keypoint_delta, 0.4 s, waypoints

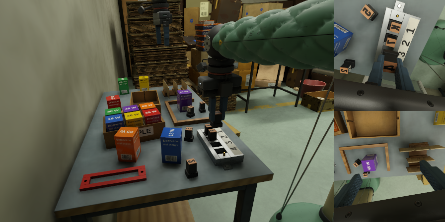R -23 69 911, 0 100 0, -31 0 95, 110. L 139 254 507, 0 100 0, 98 0 21, 21. Camera 372, -2 41 91, 100 5 0

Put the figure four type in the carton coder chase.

R499501501501500501501500501 L500548486480500495520500506
